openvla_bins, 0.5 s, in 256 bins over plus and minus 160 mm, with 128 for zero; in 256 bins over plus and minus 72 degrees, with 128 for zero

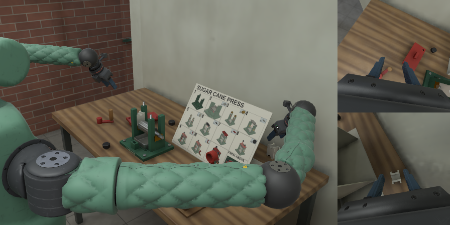R 458 103 1388, -22 50 84, 93 -16 34, 53. L -298 -139 1666, 36 55 75, 77 27 -58, 50. Base. Camera 784, 0 -91 -42

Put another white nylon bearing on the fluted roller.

128 137 133 128 128 128 122 128 128 128 128 128 128 117 128 128 128
